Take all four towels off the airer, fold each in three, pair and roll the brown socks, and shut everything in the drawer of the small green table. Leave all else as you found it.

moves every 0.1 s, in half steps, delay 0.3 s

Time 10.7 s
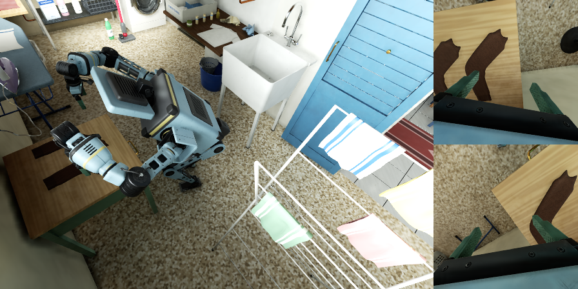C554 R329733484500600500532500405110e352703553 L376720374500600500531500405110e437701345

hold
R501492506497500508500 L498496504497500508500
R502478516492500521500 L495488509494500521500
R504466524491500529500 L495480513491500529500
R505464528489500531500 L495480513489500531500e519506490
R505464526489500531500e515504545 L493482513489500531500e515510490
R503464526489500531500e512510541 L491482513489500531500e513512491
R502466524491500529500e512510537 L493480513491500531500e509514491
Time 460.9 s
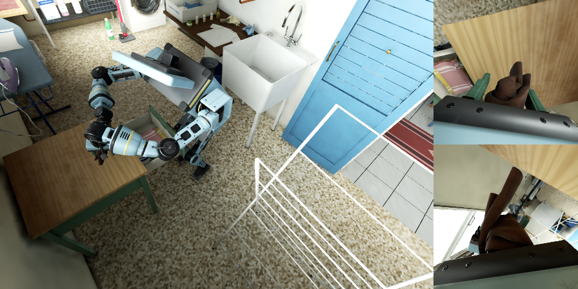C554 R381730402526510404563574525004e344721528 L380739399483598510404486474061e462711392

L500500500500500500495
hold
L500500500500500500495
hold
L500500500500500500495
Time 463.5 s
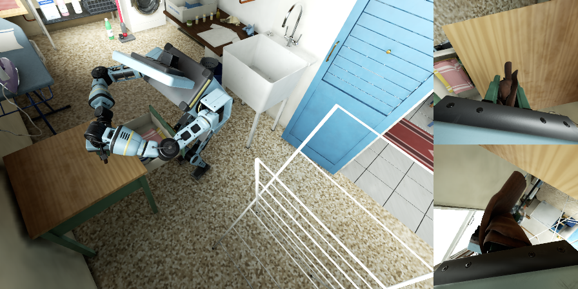C554 R381730402526510404563574525004e344721528 L380738398483598510405486474026e462711392

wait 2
R496500498500500502510
R496500498500500502509
L502500504500502500504
hold
L502502504500502498504
hold
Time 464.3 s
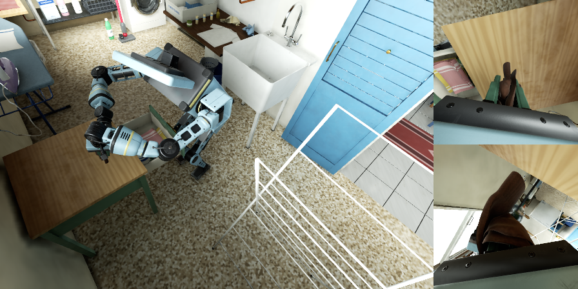C554 R382730402527511404562574526011e343721528 L380738398483598510405486474024e463711392

hold
hold
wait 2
R492498501498504500500
R490498505
R491498507 L500502504500502500504
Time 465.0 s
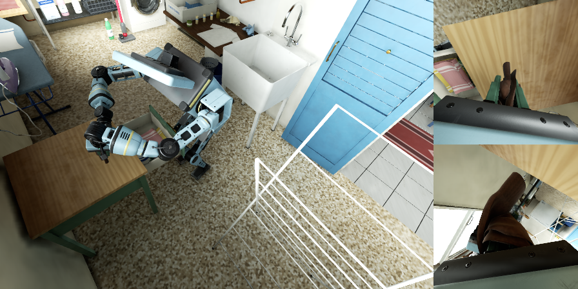C554 R382730402527511404562574526011e343721528 L380738398483598510405486474022e462711392

R491496509
R491496509 L502502502500500500504
R493498509500502498500
R491498511 L502502500500500500504
R491498511 L502502498
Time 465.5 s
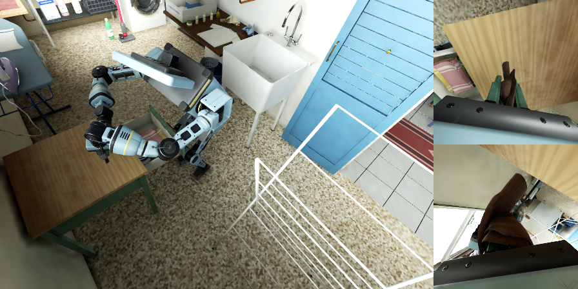C554 R381729404526510404562574525012e343721530 L380738399483598510404486474020e462711392

R491498511
R491498511 L504502496500500500504
hold
R494500505500502500500
hold
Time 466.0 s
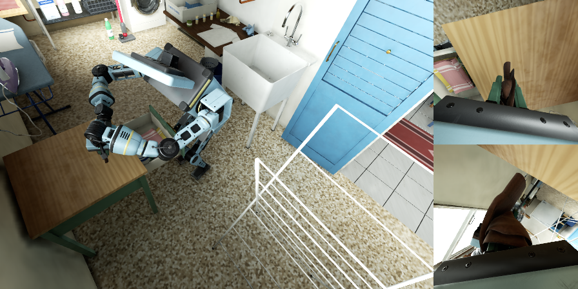C554 R380729406526510404563574525012e343721533 L380738399483598510404486474017e462711392

hold
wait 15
R497500506
R495500513
R496498517 L502498500500500500504
R496500517
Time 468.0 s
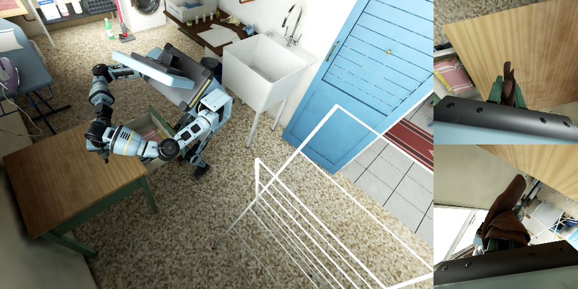C554 R379729408526510404563574524013e343721534 L380739399483598510404486474016e462711392

R495500515
R497500514
R497498514
R497498514
R497498514
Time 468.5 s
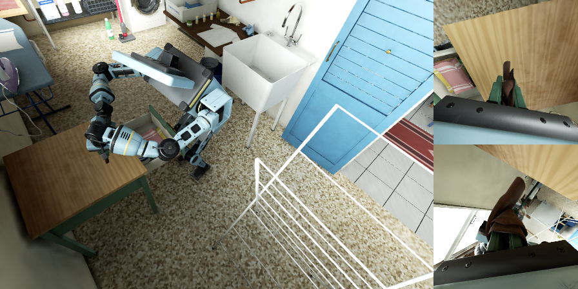C554 R378728412525510404563574524013e343720538 L381739399483598510404486474016e463711392

R497500514
R496498519
R494498523
R493496525
R492496523
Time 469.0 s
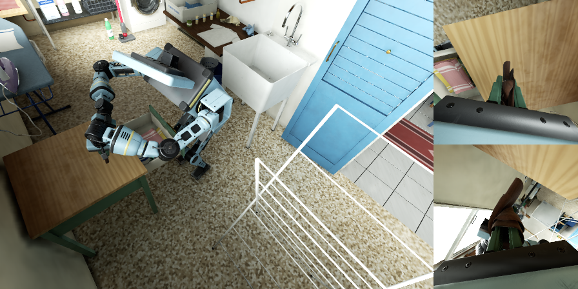C554 R377728416525510404563574524013e342720542 L381739399483598510404486474016e463711392

R494498523
R495498525
R495498525
R494496523
R494498523
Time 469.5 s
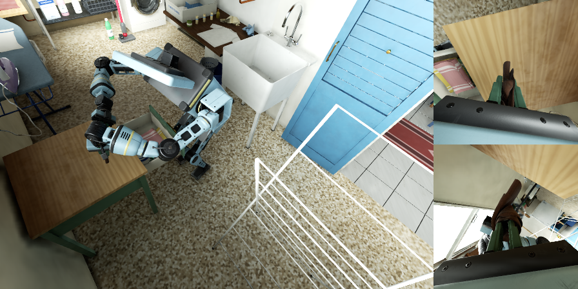C554 R376727422525510404563574524013e342718549 L381739399483598510404486474016e463711392

R492498523
R493498525
R494496523
R497498514
R498500504
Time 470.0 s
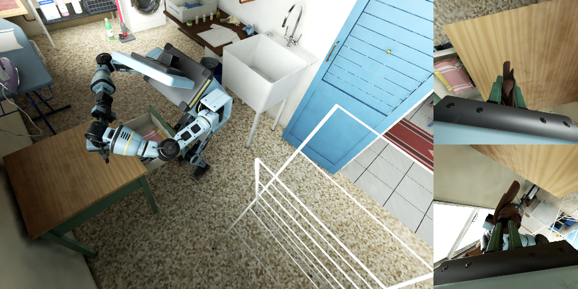C554 R374727428525510404563574524013e343716556 L381739399483598510404486474016e463711392

hold
hold
hold
R500500500502500498500
R500498500
R500496502500498496500
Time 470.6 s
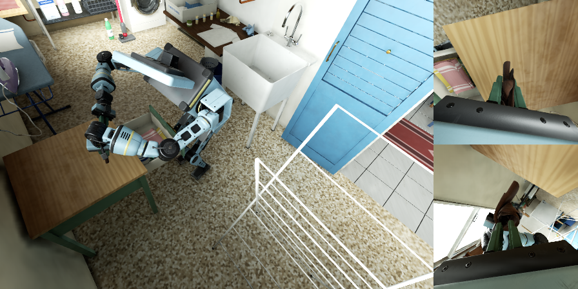C554 R373726431525510404563574524013e344715559 L381739399483598510404486474016e463711392

R500496502499498492500
R498494504499500490500
R500492504499500488500
R501488506499498486500
R499486506500498482500
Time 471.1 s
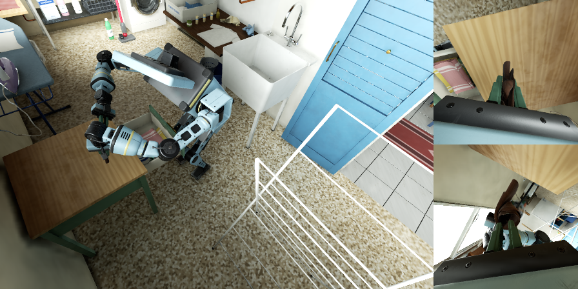C554 R373726431527509404566571525013e344714559 L381739399483598510404486474016e463711392

R497484506500498480500
R497484508498498478500
R497480510498498476500
R495476511497498472500
R493472513497498470500
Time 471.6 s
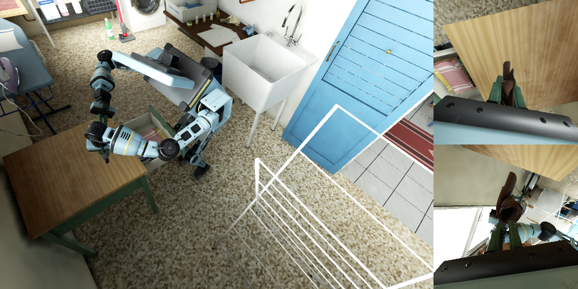C554 R373722433529504404576560526013e344714561 L381739399483598510404486474016e463711392

R491472513497498468500
R490466515494498466500
R486464516492498465500e505504514
R484460518492496463500
R478456520492496461500
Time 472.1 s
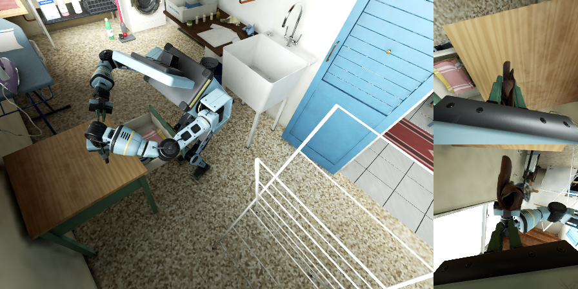C554 R371715436531493405589537526013e345715565 L381739399483598510404486474016e463711392

R474452523490498459500
R472450525487498457500
R467448528485496455500
R461444530485496455500
R455442535483498454500
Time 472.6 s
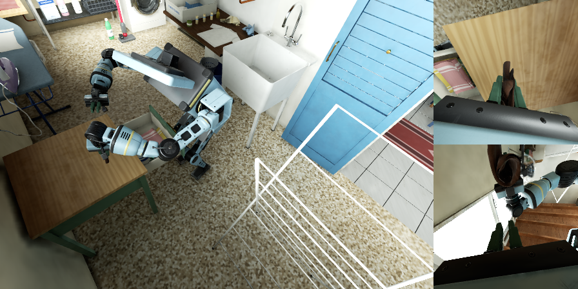C554 R366703442527475407596505527013e347716569 L381739399483598510404486474016e463711392

R452442539481498452500
R446440542479496450500
R440438544475496450500
R437438549473496449500
R433440553470496447500
